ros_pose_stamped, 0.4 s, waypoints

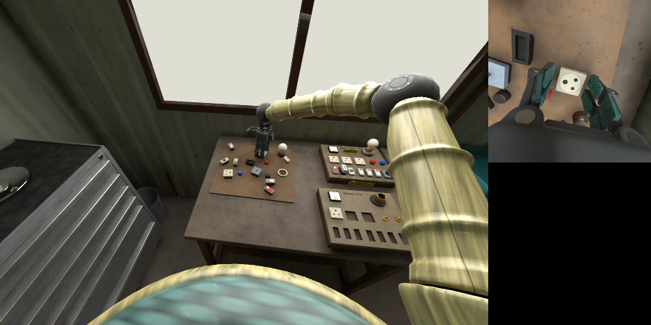R 865 44 47, 0 1 -100, 97 -26 0, 59. Base. Camera 131 14 691, 70 12 -71, 17 -99 0
pose: {position: {x: 0.8646, y: 0.0445, z: 0.0466}, orientation: {x: -0.793, y: -0.610, z: -0.004, w: 0.002}}
gripper: {position: 0.0591}
base: {forward: 0.0000, left: 0.0000, turn_left: 0.000}

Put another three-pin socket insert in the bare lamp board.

pose: {position: {x: 0.8645, y: 0.0444, z: 0.0468}, orientation: {x: -0.788, y: -0.615, z: -0.005, w: 0.002}}
gripper: {position: 0.0321}
